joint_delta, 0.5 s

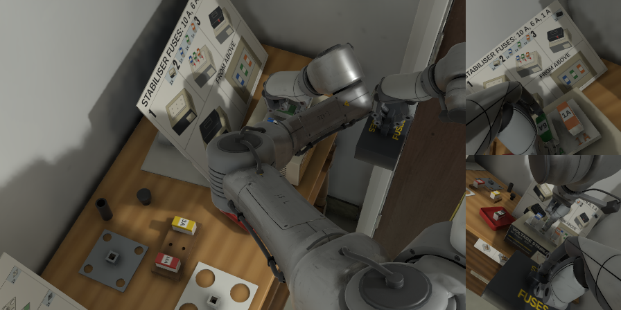R joints -16 34 -19 133 19 -67 12, 404 -283 953, 0 0 -100, 93 36 0, 7, tips 17 40 134, 25 63 136, 6 63 135, -10 64 131. L joints 65 -1 -94 71 32 -86 122, 592 -165 940, 1 -3 -100, -92 -38 0, 26, tips 14 -21 134, 17 -79 135, 7 -48 67, -11 -47 60. Torso joints 931. Camera 60 445 2019, 41 -35 -84, -70 -71 -5

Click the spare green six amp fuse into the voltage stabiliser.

R502501501500502498501493t504547470i493463478m500484491r499494498 L512496472487521522516485t505466490i504534488m500500500r500501500 T499
